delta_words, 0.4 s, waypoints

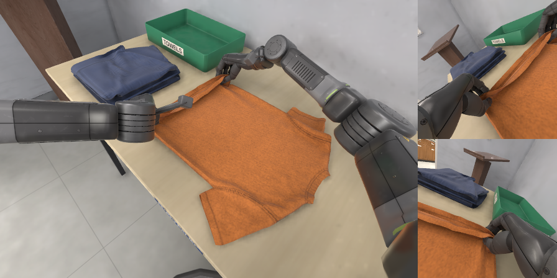R 63 438 606, -36 93 0, -63 -24 74, 0, tips 15 48 122, 22 58 126, 3 56 124, -12 52 121, -27 54 109. L -138 439 411, 7 96 27, 39 23 -89, 0, tips 16 -47 121, 20 -60 126, 4 -55 124, -12 -53 121, -28 -54 109. Base. Head -14 43. Camera 466, 3 78 62, 100 -4 0

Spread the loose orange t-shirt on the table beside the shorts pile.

R down 1 near 1 tipaway 0t504521488i498481492m501493497r500500500l500500500 L left 1 down 1t503480490i499518493m501506497r500500500l500500500 B500500500
